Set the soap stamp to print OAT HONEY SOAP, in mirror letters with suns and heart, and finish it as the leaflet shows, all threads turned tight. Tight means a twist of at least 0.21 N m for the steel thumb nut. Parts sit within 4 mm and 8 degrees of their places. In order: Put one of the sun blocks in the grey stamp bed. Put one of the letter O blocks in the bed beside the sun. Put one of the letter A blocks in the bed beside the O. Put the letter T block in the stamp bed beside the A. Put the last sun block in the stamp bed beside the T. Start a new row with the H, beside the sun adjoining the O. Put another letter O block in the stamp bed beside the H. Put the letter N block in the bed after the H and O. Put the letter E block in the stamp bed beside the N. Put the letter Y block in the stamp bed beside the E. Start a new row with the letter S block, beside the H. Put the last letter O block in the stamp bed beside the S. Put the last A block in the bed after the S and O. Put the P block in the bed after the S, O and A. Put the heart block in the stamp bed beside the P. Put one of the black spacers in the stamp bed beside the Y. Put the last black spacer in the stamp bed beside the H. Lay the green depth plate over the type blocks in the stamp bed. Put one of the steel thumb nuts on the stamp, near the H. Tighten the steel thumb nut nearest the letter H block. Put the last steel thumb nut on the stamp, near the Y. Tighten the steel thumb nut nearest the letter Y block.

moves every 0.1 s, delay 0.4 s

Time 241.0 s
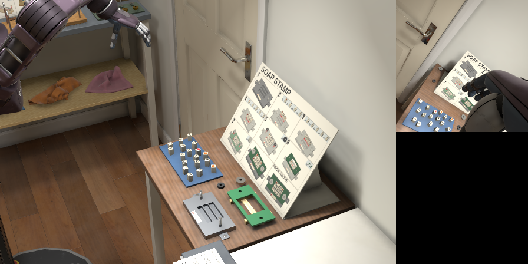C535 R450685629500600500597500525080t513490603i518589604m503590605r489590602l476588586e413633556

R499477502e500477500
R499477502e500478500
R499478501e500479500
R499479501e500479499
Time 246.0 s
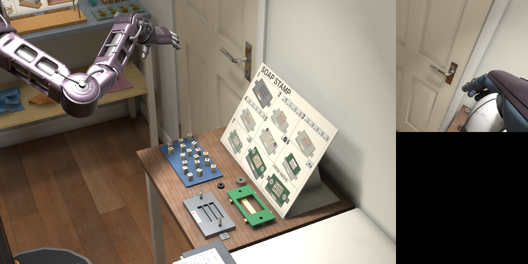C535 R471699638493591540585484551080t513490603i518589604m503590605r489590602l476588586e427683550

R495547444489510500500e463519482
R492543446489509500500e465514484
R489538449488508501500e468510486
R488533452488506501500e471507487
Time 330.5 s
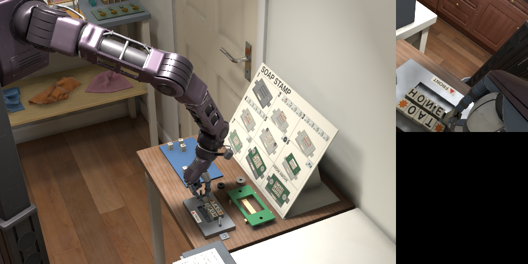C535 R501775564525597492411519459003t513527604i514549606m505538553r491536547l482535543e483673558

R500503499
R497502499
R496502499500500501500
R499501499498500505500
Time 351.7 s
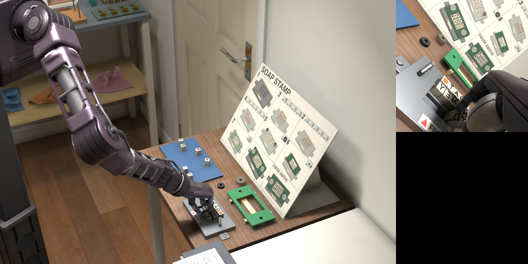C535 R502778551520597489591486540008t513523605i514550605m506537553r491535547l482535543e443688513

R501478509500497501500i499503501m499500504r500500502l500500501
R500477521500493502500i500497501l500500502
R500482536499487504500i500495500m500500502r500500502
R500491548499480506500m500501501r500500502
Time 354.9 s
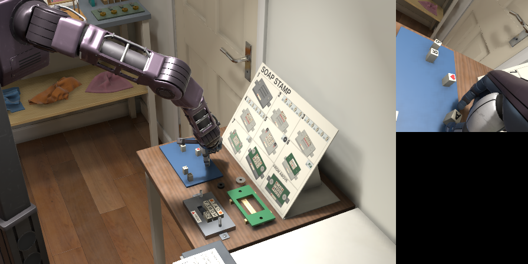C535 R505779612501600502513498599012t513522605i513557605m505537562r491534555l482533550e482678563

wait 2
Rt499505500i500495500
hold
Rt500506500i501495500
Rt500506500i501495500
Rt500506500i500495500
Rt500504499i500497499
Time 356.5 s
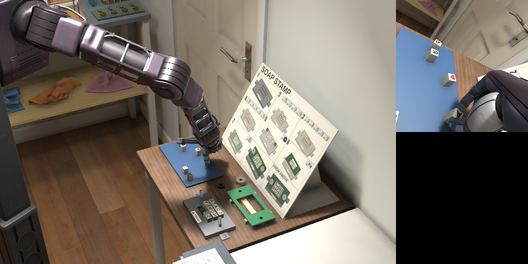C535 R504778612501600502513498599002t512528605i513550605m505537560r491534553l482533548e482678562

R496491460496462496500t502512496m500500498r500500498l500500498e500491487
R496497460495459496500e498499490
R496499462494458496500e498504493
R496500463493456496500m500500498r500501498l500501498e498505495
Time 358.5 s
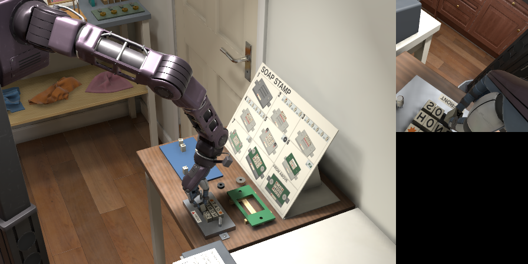C535 R499775555524597492411518459002t513529605i513551605m505538552r492535547l482535543e483671552

R504503498
R503504497
R500503499
R497502499
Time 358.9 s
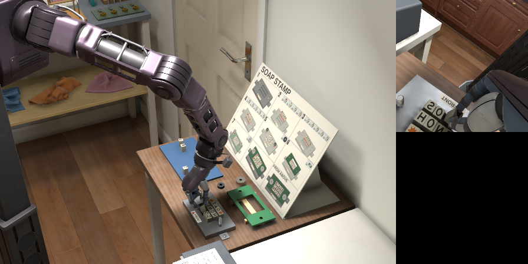C535 R499775555524597492411519459002t513529605i513551605m505538552r492535547l482535543e483672553

R496501499
R498501500498501504500
R502500502496501508500
R502500503496501507500
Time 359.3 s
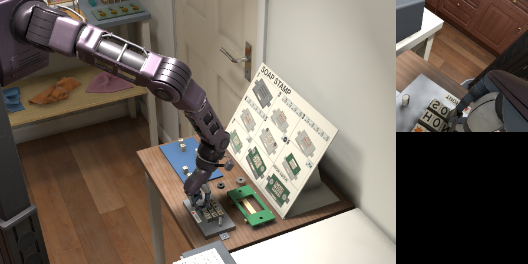C535 R501777554525597492411520460002t513529605i513551605m505538552r492535547l482535543e482673553

R500499502
hold
R499499500500500500500
hold
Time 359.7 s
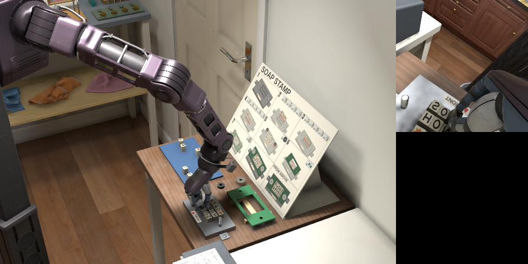C535 R501777554518598489409512460002t513529605i513551605m505538552r492535547l482535543e482676555

hold
Rt500506498i501494498
Rt500499500i500499500
Rt500498500i500502500
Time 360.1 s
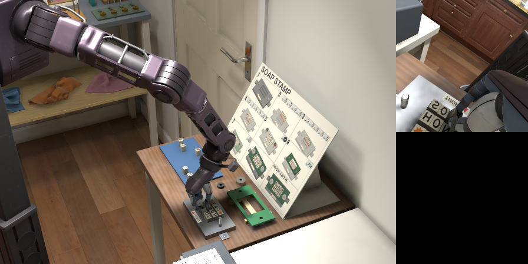C535 R501777554517598488409511460002t513529605i513551605m505538552r492535547l482535543e482677557

Rt500496500i500504500
Rt500493500i500506500m500500502r500500501l500500501
Rt500493500m500499505r500499505l500498504
Rt500492500i500501500m500499504r500499504l500499503
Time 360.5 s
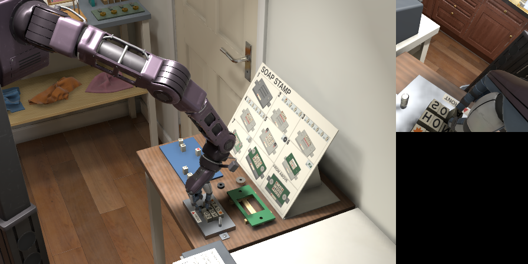C535 R501777554517598488409511460004t513528605i513552606m505538552r492535547l482535543e482677557

Rm500499506l501498503
R499495501t499493500m500501503r500500502l501500504
R499485501m500501503
R498477505501504500500t500499501m500500502r500500502
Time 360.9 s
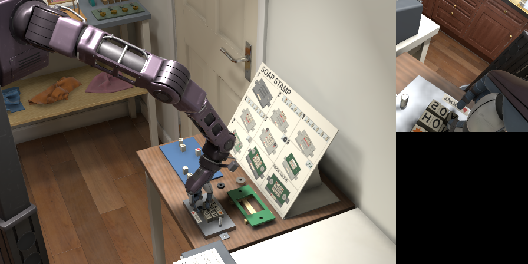C535 R500777554517598488409511460009t513525604i513558606m505538556r492534550l482534545e482677557

R496476514502512499500t500503501r500500502l500500501
R493482525504521499500
R491491535506529499500m500500501r500500502
R490497539507534498500m500500501
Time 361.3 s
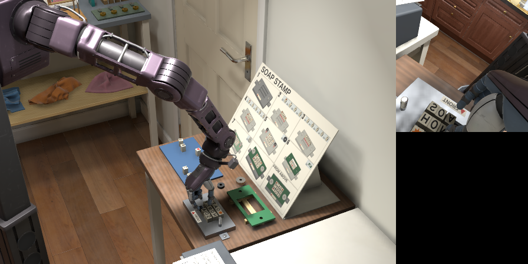C535 R501774555517598488409511461016t512519604i513557606m505538560r492534553l482533549e482675555

R490499539507538498500
R491499536507539498500
R491499534507540498500
R491500532507540498500m500500501
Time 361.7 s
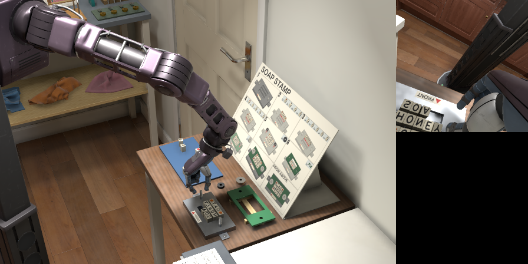C535 R498768565515598489401514491012t513522605i513556606m505537561r492534555l482533550e483669552

R492500531507541498500
R492500530507541498500
R492499529507541498500
R492499529507541499500
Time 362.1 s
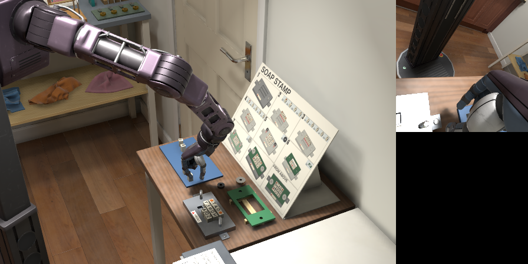C535 R495768580513599490411516544012t513522605i513556606m505537562r492534555l482533550e483669549

R492500529506541499500
R492500529506541499500
R492499529506541499500
R493499530505541499500e505500517
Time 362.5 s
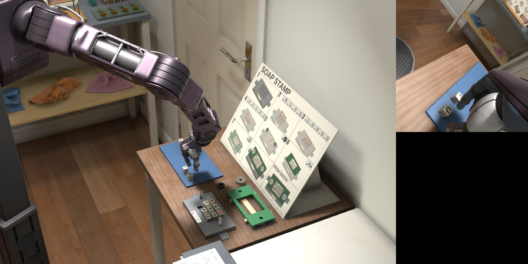C535 R493768592510599492449512585012t513522605i513556606m505537562r492534555l482533550e482668545

R492499530505540500500
R492500529504540500500
R492500530504541500500
R492500531503540500500e499518530
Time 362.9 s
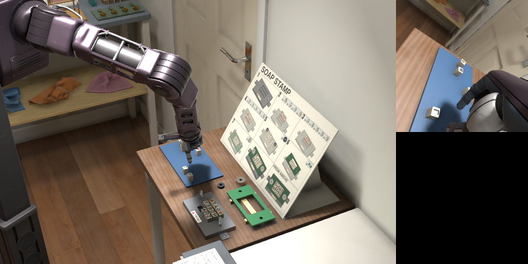C535 R491768603508600495503505600012t513522605i513556606m505537562r492534555l482533550e482667546

R492500533503540500500e498519535
R491500536503539500500e495522540
R490500539503540500500e491524544
R491502539502537500500e487524546
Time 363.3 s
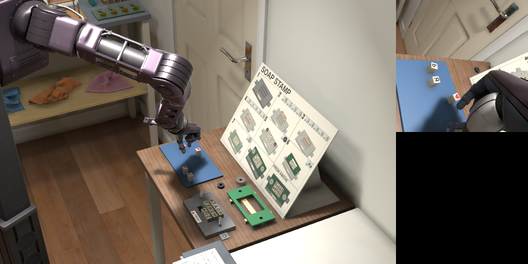C535 R488768615505600497556500583012t513522605i513556606m505537562r492534555l482533550e483671554

R491506537502532500500e484523545
R492512530501525500500
R494517518501517500500
R497516508501509500500
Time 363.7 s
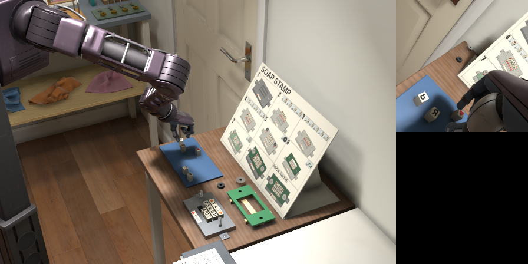C535 R485768629503600499591498542012t513522605i513556606m505537562r492534555l482533550e482679569

R499509502
hold
R499499500500500500500
hold
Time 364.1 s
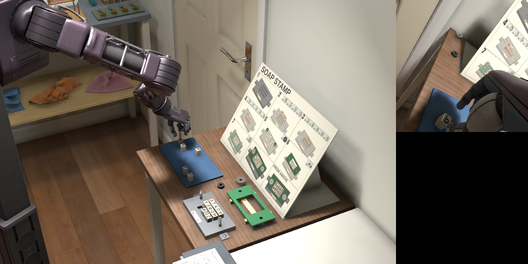C535 R483774639502600500599498512012t513522605i513556606m505537562r492534555l482533550e476688585

hold
R499506500500499499500
R500511500500497499500
R499511500
R499506500500499500500
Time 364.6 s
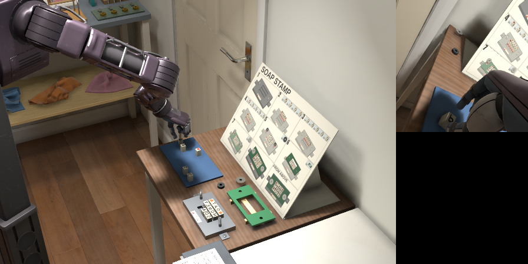C535 R483775639502600500599498510012t513522605i513556606m505537562r492534555l482533550e474690586

R499503500
hold
hold
hold
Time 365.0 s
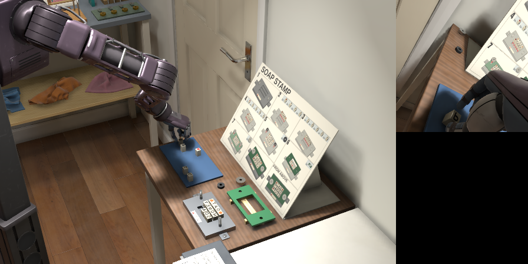C535 R483778640502600500599498513012t513522605i513556606m505537562r492534555l482533550e473691586

Rt500507500i500494500
hold
Rt500507500i500494500
Rt500507499i501493499
Rt501505498i501495498
Rt501509497i502490497m500500498r500500498l500500499
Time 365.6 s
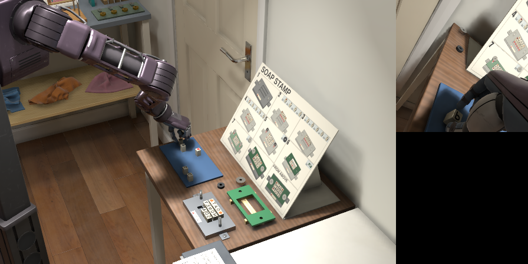C535 R483779639502600500599498513010t513523605i513555606m505537562r492534555l482533550e473692586

Rt501513495i502487495m500500497l500500498
Rr500500497
R498494500i502487495m500500497l501500498
R498483500t502513496r500500498l501501498
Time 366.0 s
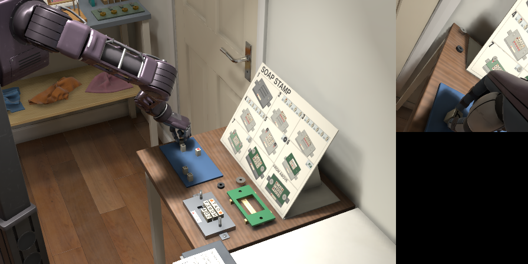C535 R483779639502600500599498513003t513528605i513551606m505537563r492534555l482533550e473692586

R500474497500496500500m500500497r500500498e514483491
R501471491499489499500
R503474481499479499500i501488496m500500497r500500498l500500498
R505482471498471498500
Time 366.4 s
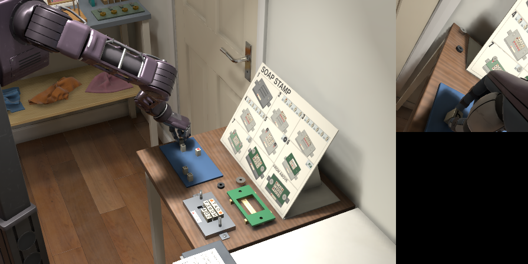C535 R483778639502600500599498513002t512529604i513550605m505537559r492534552l482533548e473691586

R507490463498465498500m500500498r499500498
R506496462497461498500m500500498r499501498l500500498e512473455
R505499464497460498500
R505500467496459498500
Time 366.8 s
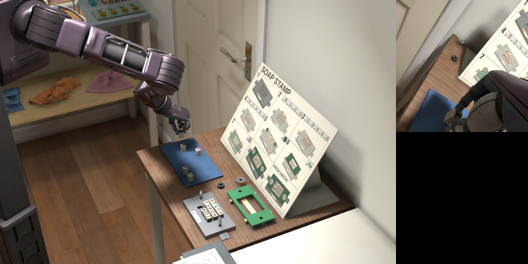C535 R484768636503600500596497527002t513528605i514550605m506537556r492534551l483534546e479684579

R505500468496459498500
R505499469495459498500m500501499r500501499l500501500
R505500470495459499500
R505500472495459499500
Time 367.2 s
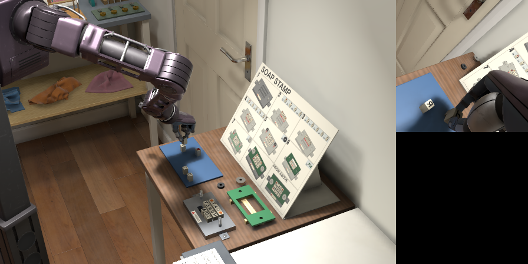C535 R487766622507600499571496571002t513529605i513550606m506537554r491535548l482534543e484674562

R506500472494459499500
R505500473494459499500
R505500472493459499500
R505500472493459499500e498501495
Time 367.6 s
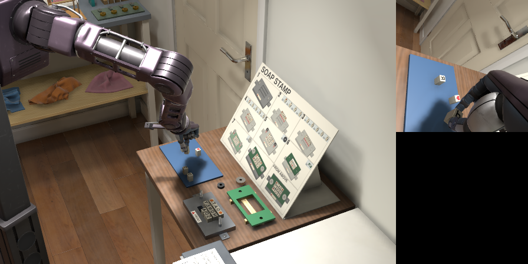C535 R489766609511599497522501598003t513529605i513550606m506538553r491535547l482535543e483667549

R505499473492459499500
R505499472491459500500
R505499472491460500500
R505500471491460500500
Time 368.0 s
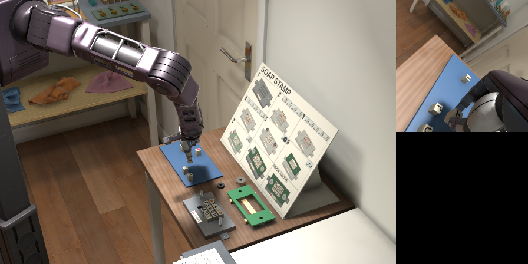C535 R491766598514599496466509594003t513529605i513550606m506538553r491536547l482535543e482665545

R505500470491460500500
R505500469491460500500
R505500467490460500500
R506500464490461499500
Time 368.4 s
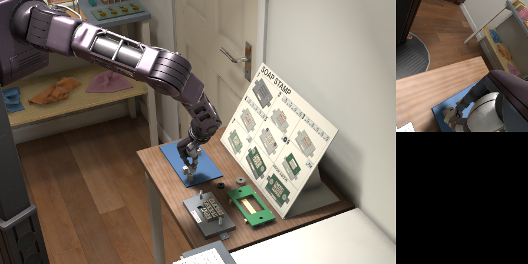C535 R493766586518598495422517560003t513529605i513550606m506538553r491536547l482535543e483665546

R506505465490464499500
R506512468492469500500
R504519477493478500500
R501523488496487500500
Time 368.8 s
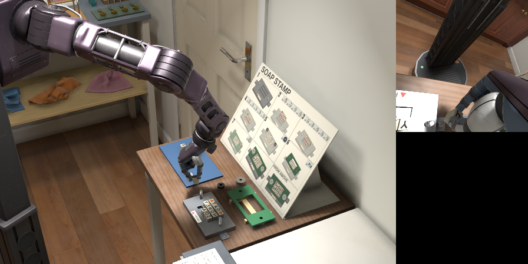C535 R495766573521598494403521508003t513529605i513550606m506538553r491536547l482535543e484665548

R499519497498494499500
R499510501
hold
R499500500500500500500
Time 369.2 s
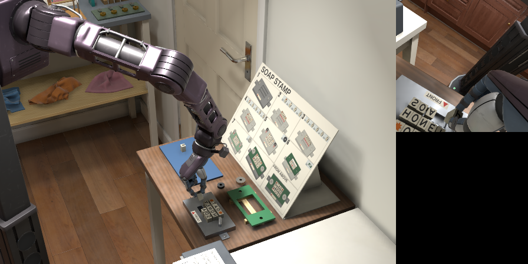C535 R498770560524597492409520464003t513529605i513550606m506538553r491536547l482535543e484667550

R498499500
R499499500
R502501499
R504504497500501501500
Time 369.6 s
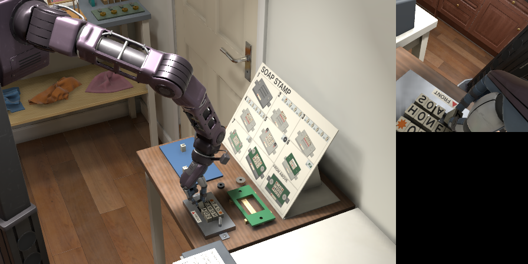C535 R498775559525597492411519459003t513529605i513550606m506538553r491536547l482535543e483671554

R503504498
R500503499500501500500
R497502499
R496501499499500500500
R499500500497500505500
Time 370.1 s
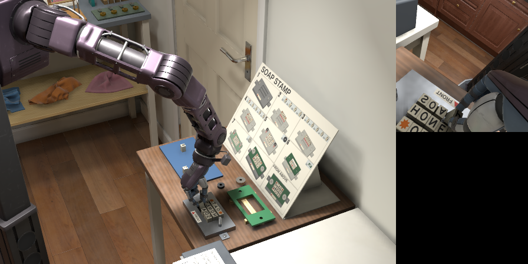C535 R499776558524597492411519459003t513529605i513550606m506538553r491536547l482535543e483672554

R502500502496501508500
R502500502497501507500
hold
hold
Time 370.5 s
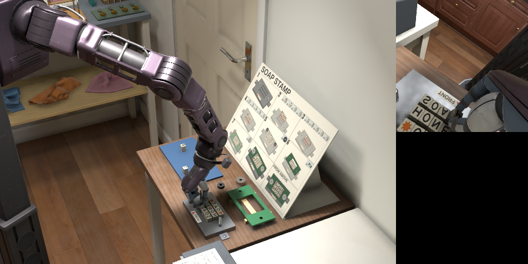C535 R499777557524597491410518460003t513529605i513550606m506538553r491536547l482535543e483673555

hold
Rt500506498i501493498
Rt500501500i500499500
Rt500498500i500502500
